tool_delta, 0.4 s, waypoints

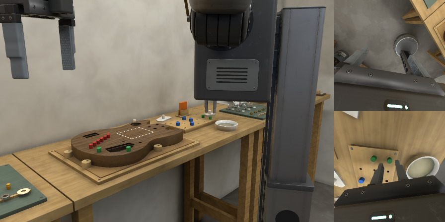R 227 374 1508, 0 100 0, 90 0 -43, 32. L -187 39 459, 0 100 0, 23 0 97, 110. Base. Camera 443, 0 24 97, 100 1 0

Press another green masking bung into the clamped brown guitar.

R498501532500500500500 L500500500 B500500500
